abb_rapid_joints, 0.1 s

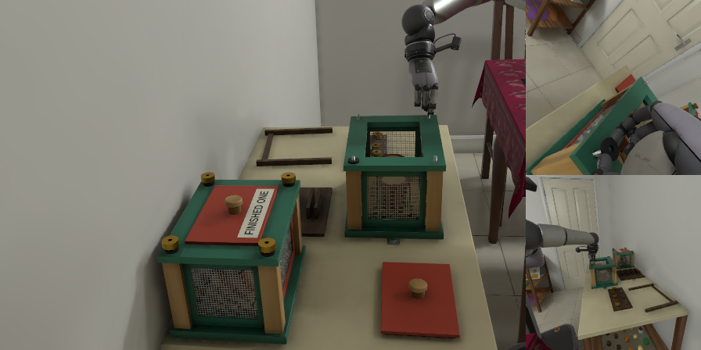R joints 132 72 46 116 -52 -56 -53, 412 -168 171, 0 0 -100, 18 98 0, 8, tips 15 24 90, 15 53 92, 6 37 56, -9 35 50. Torso joints 738. Base. Camera 826 1042 661, -3 -90 -44, -99 8 -9
MoveAbsJ [132.1,72.3,45.7,115.6,-51.9,-56.2,-52.7], vmax, fine, tool0;
g_MoveTo 8.2;
Set_thumb [14.9,24.0,90.1];
Set_index [15.2,53.0,91.8];
Set_middle [5.6,36.6,55.9];
Set_ring [-8.5,34.8,50.1];
Set_torso [737.5];
Set_base [0.0,0.0,0.0];

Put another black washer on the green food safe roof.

MoveAbsJ [131.4,72.1,45.3,115.4,-52.1,-55.4,-53.3], vmax, fine, tool0;
g_MoveTo 5.5;
Set_thumb [14.9,25.3,89.2];
Set_index [15.7,49.1,90.4];
Set_middle [5.6,36.6,55.8];
Set_ring [-8.5,34.8,50.0];
Set_base [0.1,0.0,0.0];
